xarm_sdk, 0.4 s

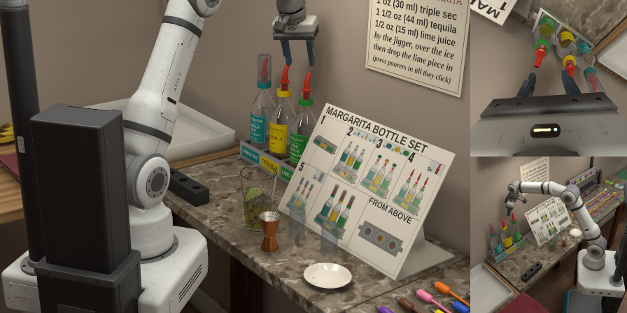R 677 -188 348, 28 -10 -95, 6 99 -9, 52. Base. Camera -1195 -640 865, 88 30 -38, 32 -95 0
arm.set_servo_cartesian([677.1, -188.4, 348.1, -174.8, 16.7, 178.1])
arm.set_gripper_position(405)
base.move(0.0, 0.0, 0.0)

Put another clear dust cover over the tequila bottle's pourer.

arm.set_servo_cartesian([576.9, -232.8, 300.2, -175.3, 13.4, 191.6])
base.move(-0.3, 0.0, 0.0)
